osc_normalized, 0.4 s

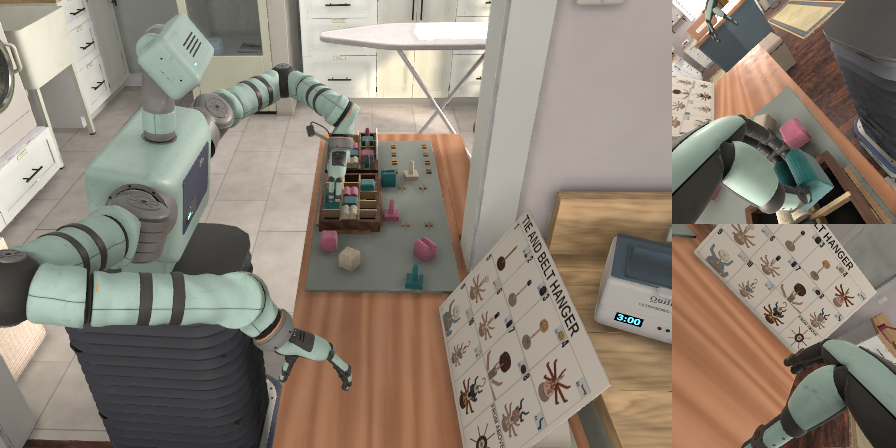R 416 -418 144, 0 0 -100, 100 0 0, 81, tips 13 -10 103, 18 89 104, 3 90 105. L 391 200 108, -12 10 -99, -12 99 11, 31, tips 12 -15 105, 18 -58 106, 3 -59 106. Base. Camera 516 -1000 849, -8 82 -57, 100 8 -3

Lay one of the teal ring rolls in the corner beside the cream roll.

[0.000, 0.000, 0.000, 0.000, 0.000, 0.000, -1.00, 0.000, 0.000, 0.000, 0.000, 0.000, 0.000, 0.000, 0.000, 0.000, -0.017, 0.017, -0.115, 0.000, 0.012, -0.114, 0.61, 0.000, 0.000, 0.000, 0.000, 0.000, 0.000, 0.000, 0.000, 0.000, 0.000, 0.000, 0.000]
